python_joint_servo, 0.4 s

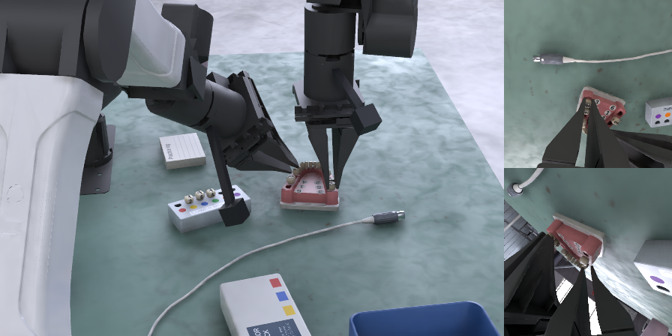R joints 73 36 96 1 122 -30, 315 172 897, 69 45 -57, -70 22 -68, 9. L joints 23 16 106 59 90 111, 360 125 899, -1 0 -100, -100 4 1, 8. Camera 195 -675 1359, 8 87 -48, 99 -11 -3
right.servo_j([1.279, 0.621, 1.668, 0.017, 2.128, -0.522])
right.gripper.move(0.009)
left.servo_j([0.406, 0.271, 1.847, 1.031, 1.565, 1.938])
left.gripper.move(0.008)

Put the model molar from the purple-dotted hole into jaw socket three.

right.servo_j([1.279, 0.621, 1.668, 0.019, 2.125, -0.521])
right.gripper.move(0.018)
left.servo_j([0.405, 0.271, 1.847, 1.031, 1.563, 1.934])
left.gripper.move(0.023)
